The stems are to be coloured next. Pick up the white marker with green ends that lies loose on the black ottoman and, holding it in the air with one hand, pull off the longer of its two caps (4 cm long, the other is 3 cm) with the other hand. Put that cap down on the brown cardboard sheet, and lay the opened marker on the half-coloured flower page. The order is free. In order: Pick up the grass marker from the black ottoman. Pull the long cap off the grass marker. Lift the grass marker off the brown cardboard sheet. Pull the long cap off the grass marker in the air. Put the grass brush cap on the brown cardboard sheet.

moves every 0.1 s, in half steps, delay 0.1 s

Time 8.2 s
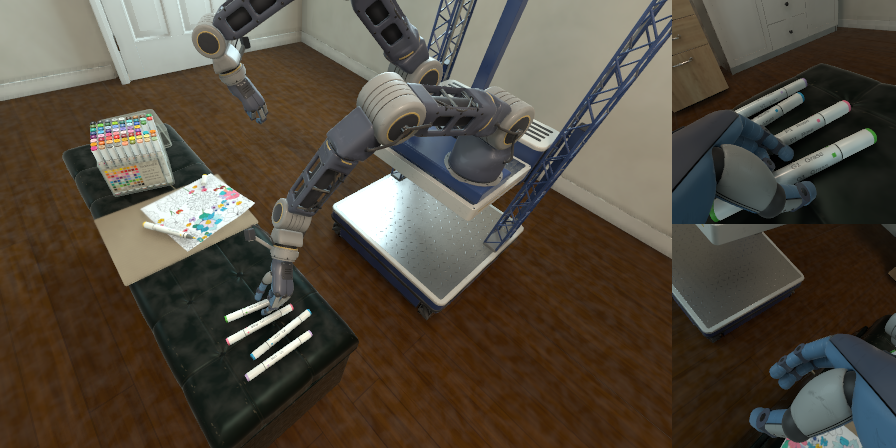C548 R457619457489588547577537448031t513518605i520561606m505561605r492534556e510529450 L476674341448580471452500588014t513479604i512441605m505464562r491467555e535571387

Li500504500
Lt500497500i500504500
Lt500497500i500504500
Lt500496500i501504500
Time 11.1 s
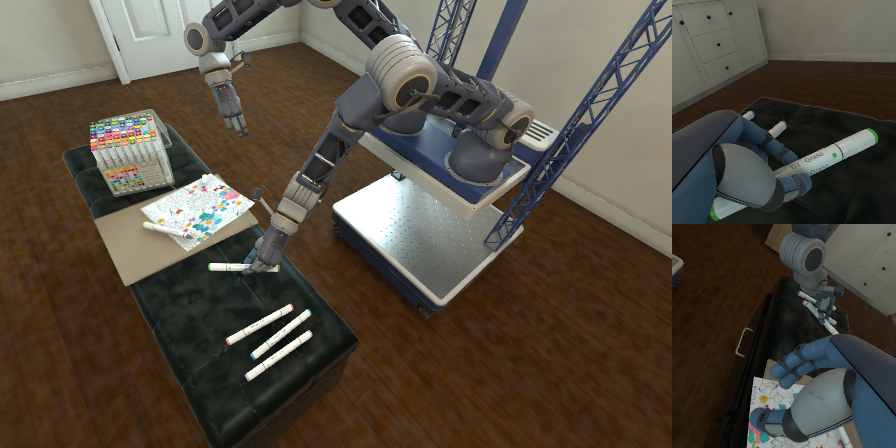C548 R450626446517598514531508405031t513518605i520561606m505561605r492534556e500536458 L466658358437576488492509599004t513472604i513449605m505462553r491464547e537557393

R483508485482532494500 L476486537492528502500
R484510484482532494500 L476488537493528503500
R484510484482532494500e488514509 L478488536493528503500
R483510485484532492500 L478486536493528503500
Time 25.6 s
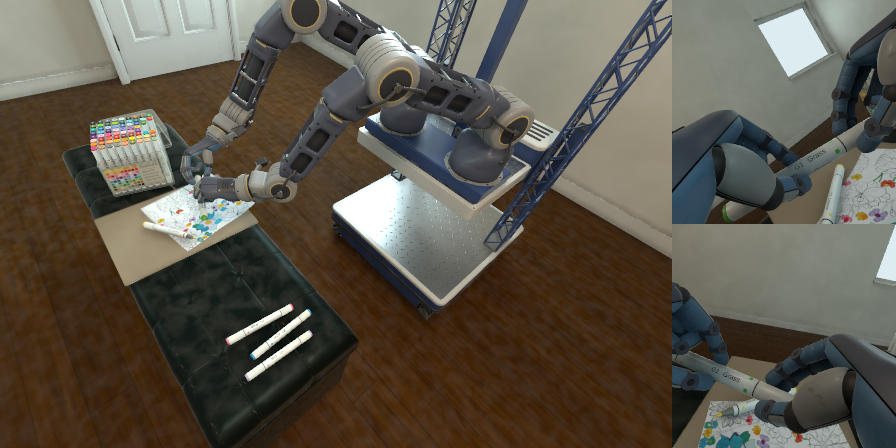C548 R427645412507571430410475465013t513525605i520551606m505551606r492533556e489552461 L433644396438576519577555531004t513473604i513450605m506462553r491464547e532560402

Rt501514496i499495498m499493497r500500499
R502498501t503526491i498491496m499488495r500500497
Rt503526490
Rt502523491
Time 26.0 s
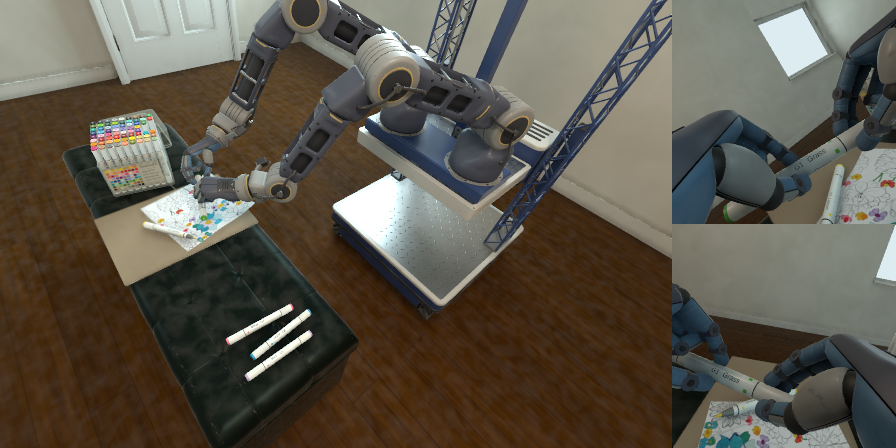C548 R427645412507571430410474465010t513527605i520549605m505549606r492534555e489552461 L433644396438576519577555531004t513473604i513450605m506462553r491464547e532560402

Ri498490496m500488494r500500498
Rt501521492r500500498
Rm499488494r500500498 Lt503488496
hold
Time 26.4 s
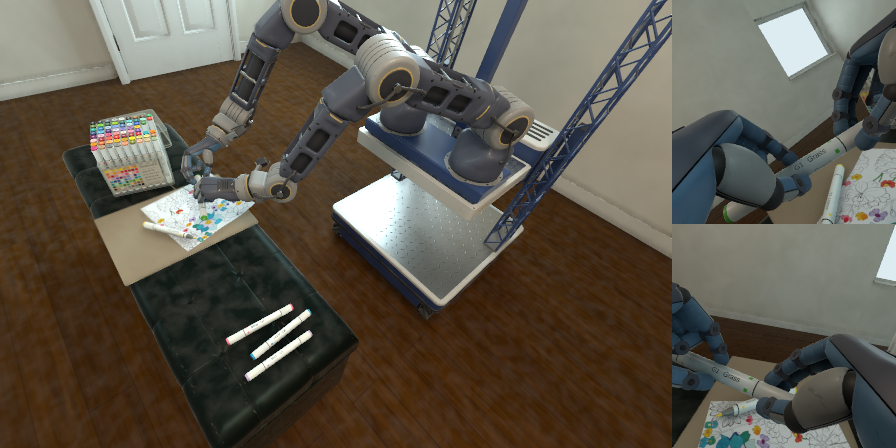C548 R427645412507571430410475465010t513528605i520549605m506550606r492534552e489552461 L433644396438576519577555531004t513473604i513450605m506462553r491464547e532560402

Rr500500498 Lt503485495i503514495
Lt503476490i504522490
Lt503472487i505526487
Rr500501498 Li504527486
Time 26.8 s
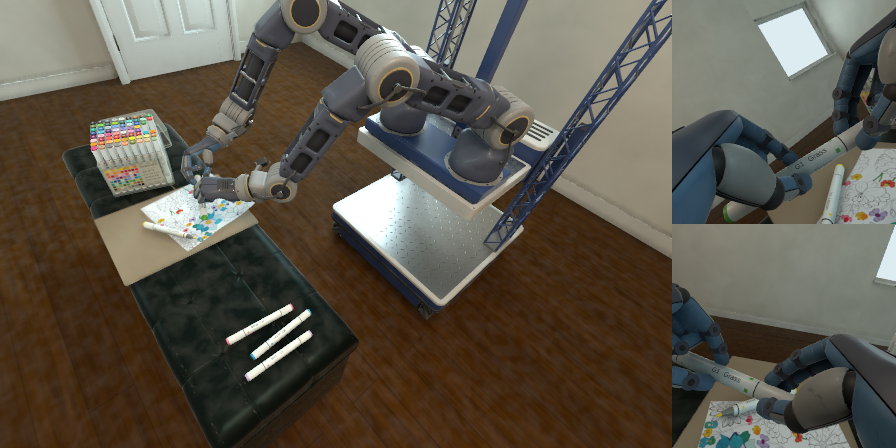C548 R427645412507571430410475465009t513528605i520549605m505550606r492534550e489552461 L433644396438576519577555531004t514472604i514450605m506462553r491464547e532560402

hold
Lt504473487i505527486
hold
Rr500501499
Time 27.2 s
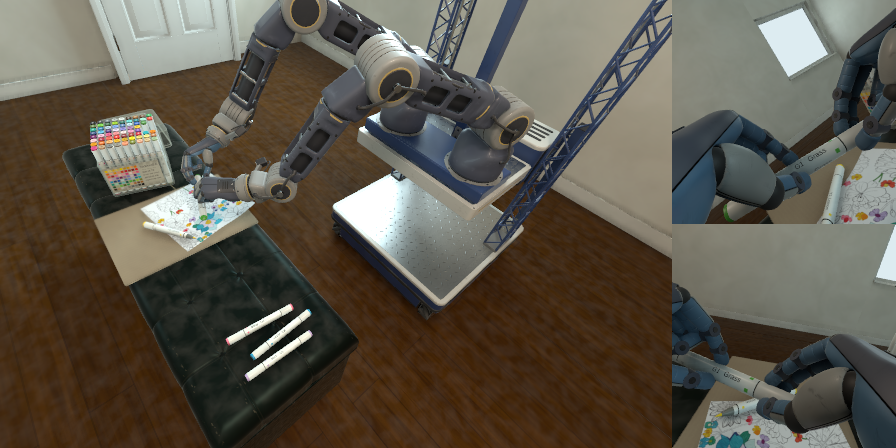C548 R427645412507571430410475465009t513528605i520549605m505550606r492535548e489552461 L433644396438576519577555531003t513471604i513450605m506462553r491464547e532560402

hold
hold
R501498503t502522491i498489496m500488494r500501500
R500498504
R499498506t502523490i498488495m500487493
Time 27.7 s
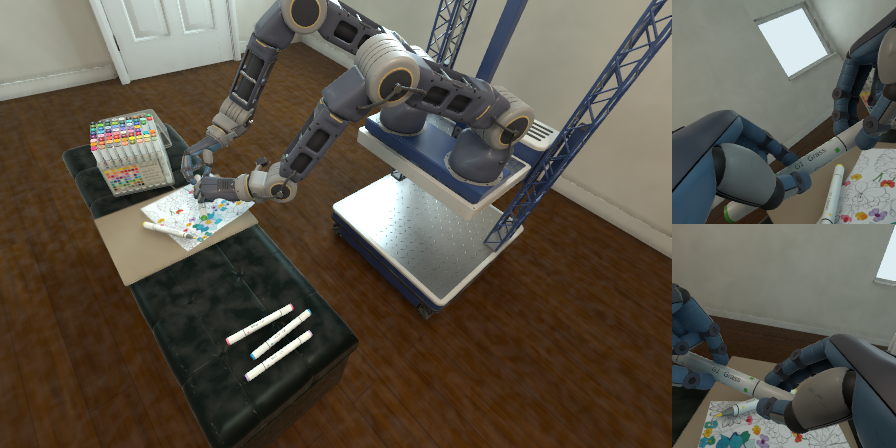C548 R427645412507571430410474465009t513528605i520549605m505550606r492536547e489552461 L433644396438576519577555531003t514471604i513450605m506462553r491464547e532560402

R498498508t502524490
R498498511t502526488i498486494m499485492
R497498512t503529487i497485494m498484492
R497498512
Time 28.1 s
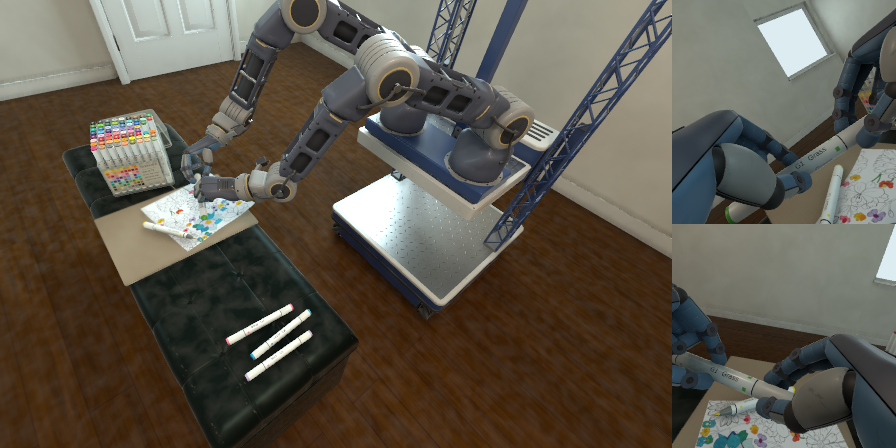C548 R426645413507571430410474465009t514527605i521549605m509549606r492536547e489552462 L433644396438576519577555531003t514472604i513450605m506462553r491464547e532560402

R497498512t502530486i496486494
hold
hold
hold
R498498511
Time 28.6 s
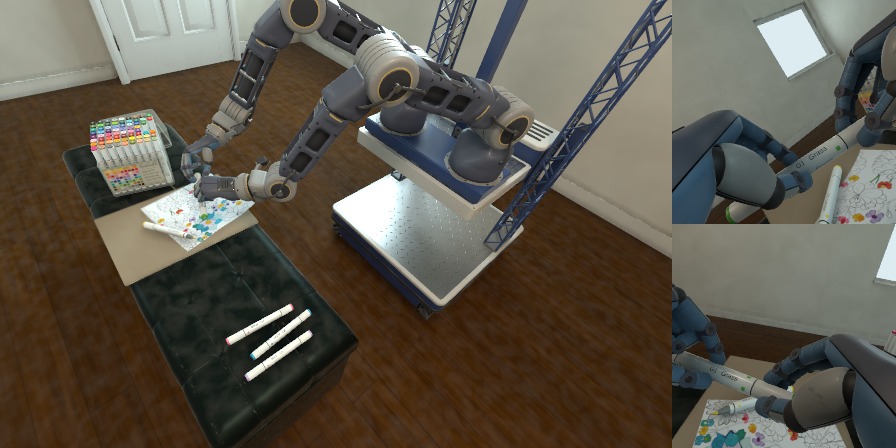C548 R426645414507571430410474465009t514528605i521549605m509550606r492536547e488552462 L433644397438576519577555531003t515472604i513450605m506462553r491464547e532560402

R496498514
R494498518
R494498518
R499498509
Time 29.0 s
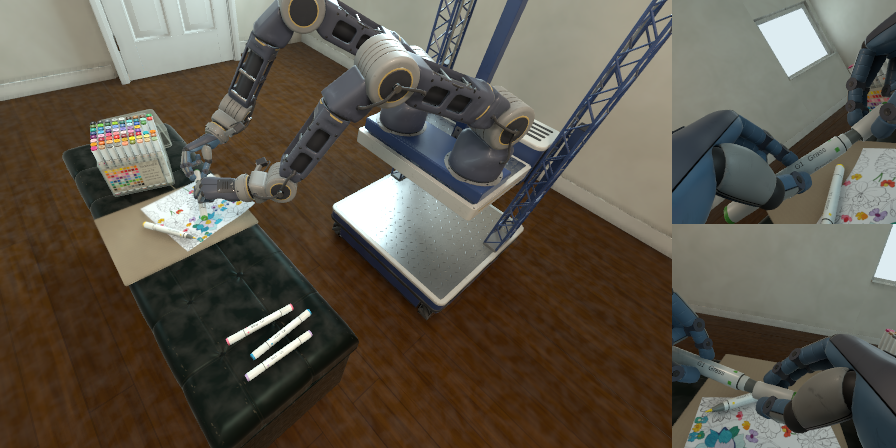C548 R425645416507571430410474465009t513528605i521549605m508550606r492536547e488552463 L433644396438576519577555531003t514472604i513450605m506462553r491464547e532560402

R499498509
R498498508m496484490
R499498506
hold
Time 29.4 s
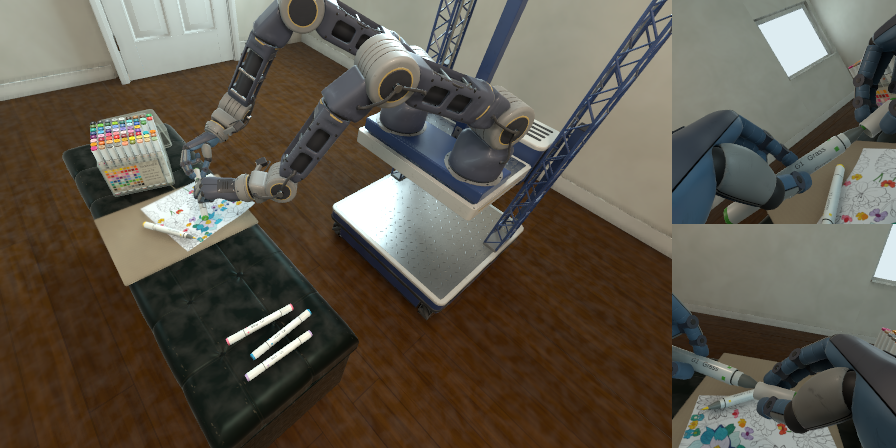C548 R424645418507571430410475465008t512528604i521549605m504549605r492536547e488552464 L433644396438576519577555531003t514471604i513450605m506462553r491464547e532560402

Rt504528487m502486493 Lt502473487
Rm504489495
Ri496484493
hold
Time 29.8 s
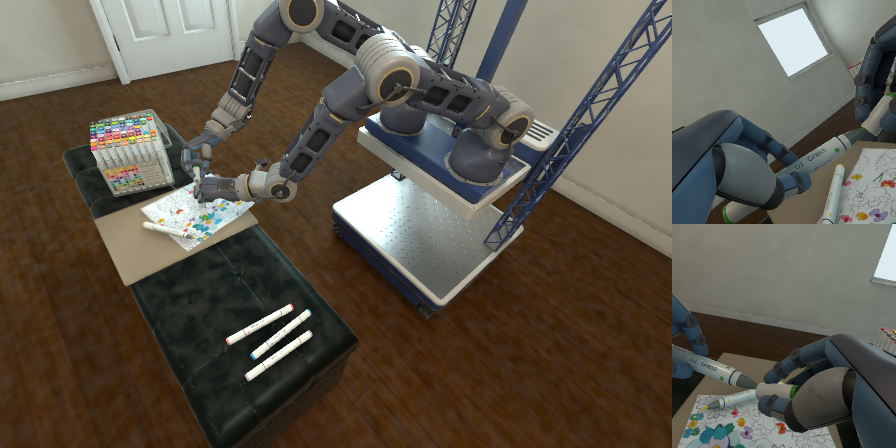C548 R424645418507571430410475465006t513530604i521550606m504547605r492536547e488552464 L433644396438576519577555531003t513471604i513450605m506462553r491464547e532560402

R499496506i496482492m499491495
R495494513t504520491m499500501
R491492523t504515494i497482493m499504503
R488488528t506513495i495484493m499498499 L500498500
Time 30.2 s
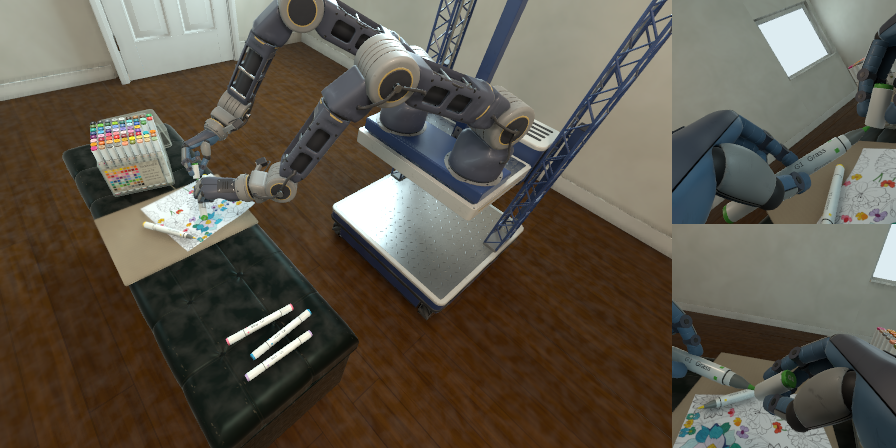C548 R423644420507571430410475465000t510534603i523551606m505541602r492536547e488552465 L433644396438576519577555531003t513471604i513450605m506462553r491464547e532560402

R476472516501504498500i494484493m499496497 L497502505502498497500
R466458498501508494500t508513495 L491508511505498491500
R458454473502510492500 L484518519509496485500
R453458453503512490500t509515494i496483493m500499499 L480528525511494478500
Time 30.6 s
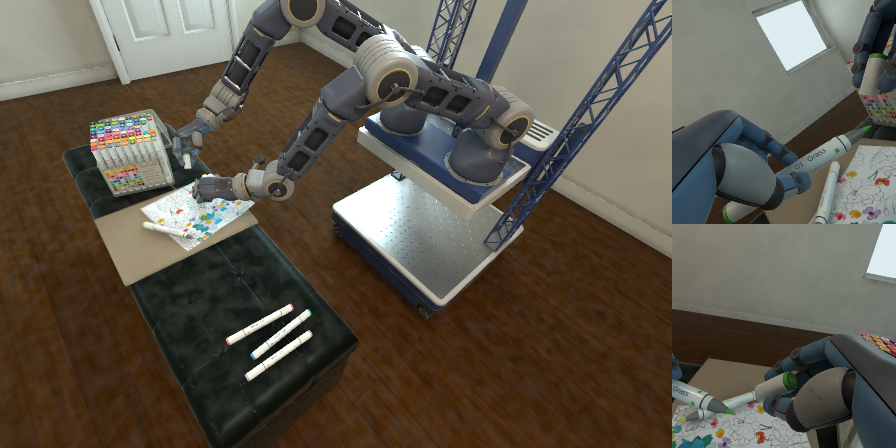C548 R417638422506572430408478468000t509533603i521552606m504539601r492536547e488550467 L432646397441578520579551534003t513471604i513450605m506462553r491464547e531560402

R452470441504512489500t508514495m501500500 L477532531513492475500
R453484439503512490500 L474532531515492472500
R465492453501510494500 L472534532513492470500
R480494472500506496500 L473534530513492470500
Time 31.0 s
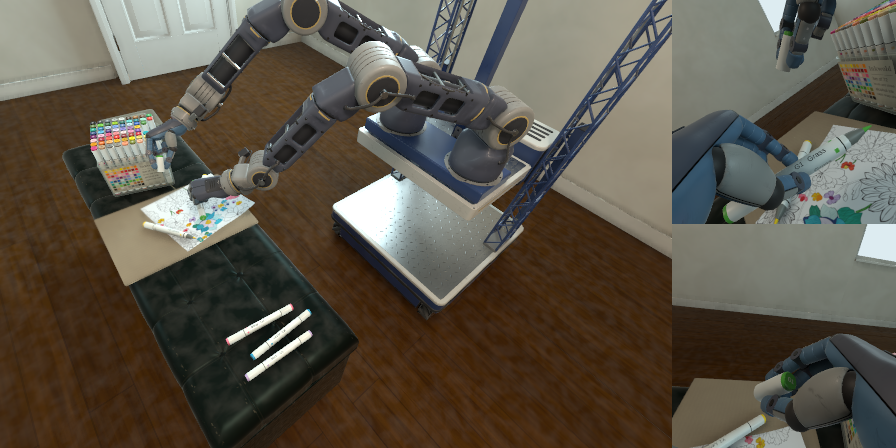C548 R406633409506573432404486476002t511531604i520552606m505539601r492536547e489552460 L427654404457587526585530543003t513471604i513450605m506462553r491464547e528565407

R491496488 L473536533515492472500
R499498495500502500500 L474538529514492473500
L478542524511494478500
Rt507516493m500499499 L486544515508496484500
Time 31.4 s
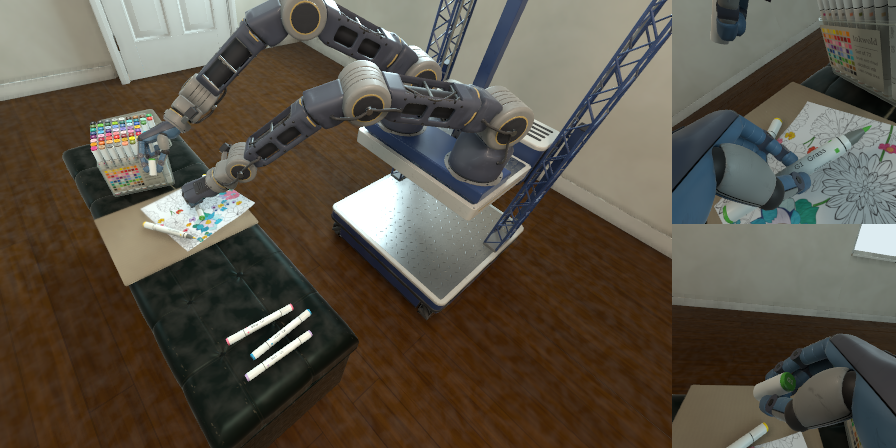C548 R404633406506573432403487478002t512531604i520552606m505539601r492536547e489554458 L421663411474591533586506550003t513471604i513450605m506462553r491464547e524576411

L494538510
L500528504501500498500
Rt505512496i498485494m500502501 L500518500
Rt504509497i498487495m500503502 L501510498
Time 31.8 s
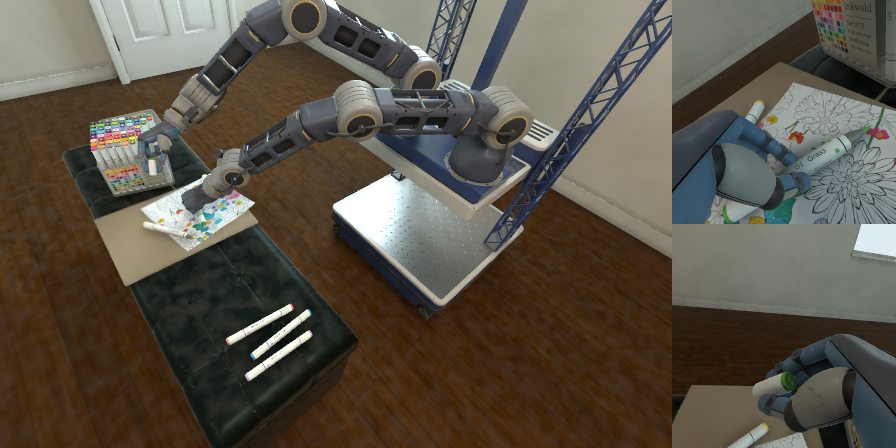C548 R404633407506573432403487478002t514531604i519552606m505539600r492536547e489554458 L420671413479591535586500551003t513471604i513450605m506462553r491464547e523587413

hold
Rt503510497 L502498501
L502498501
hold
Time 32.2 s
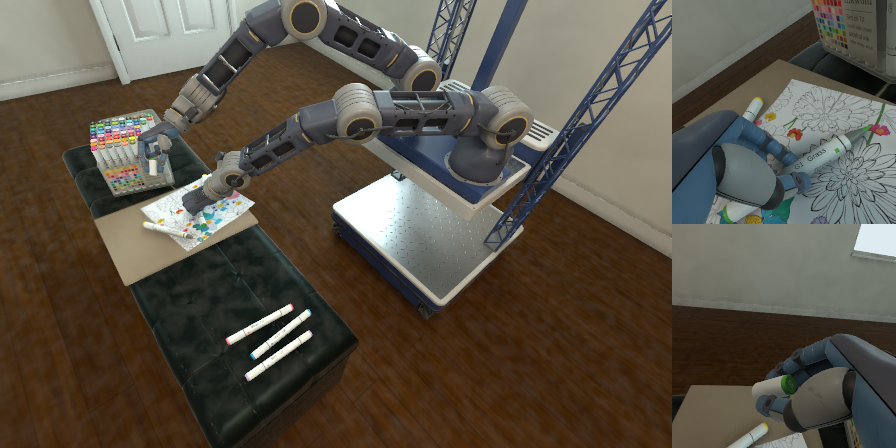C548 R404633407506573432403487478005t514529604i519551606m505541602r492536547e489554458 L420672413479591535586500551003t513471604i513450605m506462553r491464547e523589413

Rt502513496 Lt502479491i504521490
Rt502514496i499487496m500499500 Lt500493498i501508498
Rt502515495i499486495 Lt500501500i500499500
Rm500498499 Lt500503500i499497500
